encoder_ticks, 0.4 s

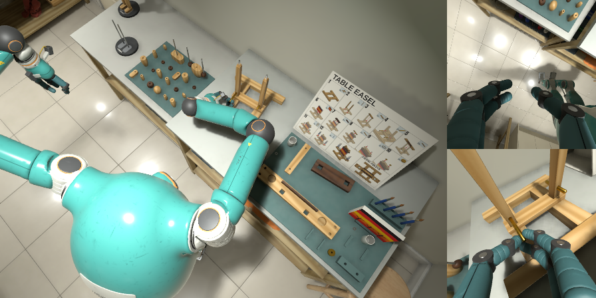R joints 106 36 -89 95 -138 98 46, 612 -100 68, 65 -42 -63, -68 -70 -23, 0, tips 0 -7 146, 12 9 147, -12 3 144. L joints 81 121 -37 110 -59 104 -67, 341 441 302, 0 0 -100, 0 -100 0, 30, tips 0 25 146, 12 -23 147, -12 -23 147. Torso joints 416. Base. Camera 22 -297 1102, 33 13 -93, 32 -95 -2
3253,2454,1030,3131,478,3165,2575,0,0,-7,146,12,9,147,-12,3,144,2975,3422,1631,3302,1377,3233,1290,30,0,25,146,12,-23,147,-12,-23,147,416,0,0,2048

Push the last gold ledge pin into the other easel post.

3253,2456,1030,3113,472,3149,2565,0,0,0,142,12,-1,142,-12,2,144,2975,3422,1631,3302,1377,3233,1290,30,0,25,146,12,-23,147,-12,-23,147,416,0,0,2048
